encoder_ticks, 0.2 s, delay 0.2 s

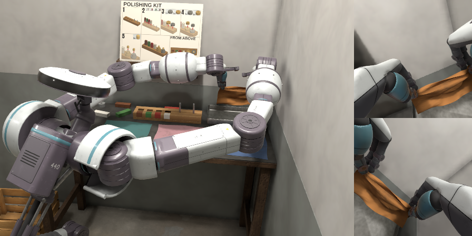R joints -37 132 98 65 91 -49 -14, 1055 -382 1003, 40 0 -92, 82 45 35, 0, tips 21 48 155, 30 66 155, 6 65 155. L joints 145 -4 -85 63 42 -92 92, 979 -210 1001, 39 0 -92, -82 -46 -35, 0, tips 22 -48 154, 30 -65 155, 6 -65 152. Torso joints 169. Base. Camera -567 -870 1582, 77 47 -43, 53 -85 3
1623,3549,3162,2786,3086,1492,1889,0,21,48,155,30,66,155,6,65,155,3702,2006,1077,2760,2525,1002,3098,0,22,-48,154,30,-65,155,6,-65,152,169,0,0,2048

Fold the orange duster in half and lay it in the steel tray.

1630,3545,3164,2791,3089,1496,1892,0,24,75,145,29,50,149,6,57,151,3710,2002,1079,2759,2516,995,3100,0,24,-71,144,29,-50,148,6,-62,151,168,0,0,2048
